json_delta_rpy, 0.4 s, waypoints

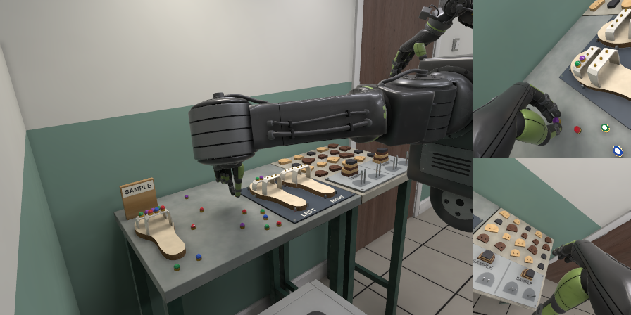R 394 -270 351, 0 0 -100, 100 0 0, 96, tips 15 -12 123, 21 106 124, 4 106 125, -13 107 122, -28 104 102. L 464 358 63, -2 -3 -100, -99 17 2, 6, tips 15 -36 125, 23 -57 125, 6 -57 125, -10 -41 60, -22 -41 55. Camera -267 688 424, 86 -40 -30, -44 -90 -7

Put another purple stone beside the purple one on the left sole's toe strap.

{"right": {"position": {"x": 1.4, "y": -0.6, "z": -0.7}, "rotation": {"roll": 0.1, "pitch": 0.1, "yaw": 0.0}}, "left": {"position": {"x": 55.3, "y": -103.0, "z": 29.3}, "rotation": {"roll": 0.4, "pitch": -0.2, "yaw": 0.0}, "grip": 0.00, "thumb": {"thumb_x": 0.2, "thumb_y": -5.3, "thumb_z": -1.3}, "index": {"index_x": -0.6, "index_y": 3.1, "index_z": -1.0}, "middle": {"middle_x": -0.1, "middle_y": 2.7, "middle_z": -1.1}, "ring": {"ring_x": -0.2, "ring_y": -0.2, "ring_z": 0.0}, "little": {"little_x": 0.5, "little_y": 0.8, "little_z": 0.6}}}
